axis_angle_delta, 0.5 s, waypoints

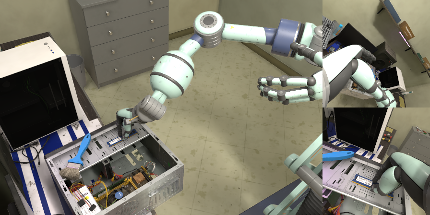R 630 -482 800, 27 -1 -96, 8 -100 3, 2, tips 15 33 125, 17 55 126, 6 45 64, -10 42 56. L 398 -109 1241, 23 -96 -18, -92 -27 27, 96, tips 15 12 123, 21 -106 124, 4 -106 125, -13 -107 122. Camera 849 216 1598, -35 -64 -68, -87 49 -1

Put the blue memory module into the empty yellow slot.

right position: 0.2 -0.9 1.2; rotation: -1.00 -0.10 0.00 14.4; gripper: 0.0; thumb: 0.0 0.6 -0.2; index: 0.0 -0.5 -0.2; middle: 0.0 -0.1 0.3; ring: 0.0 0.0 0.3
left position: 0.0 0.0 0.0
